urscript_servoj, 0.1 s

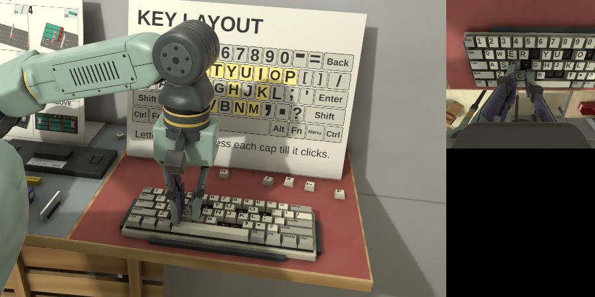R joints -9 110 61 111 60 108 80, 462 -300 47, 0 0 -100, -20 -98 0, 14. Torso joints 618. Camera -89 -306 474, 86 -7 -50, -6 -100 4
servoj([-0.1640, 1.9166, 1.0630, 1.9436, 1.0427, 1.8826, 1.3917])
rq_move(225)
set_torso([0.618])

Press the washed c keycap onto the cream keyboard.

servoj([-0.1633, 1.9133, 1.0633, 1.9456, 1.0452, 1.8830, 1.3990])
rq_move(192)
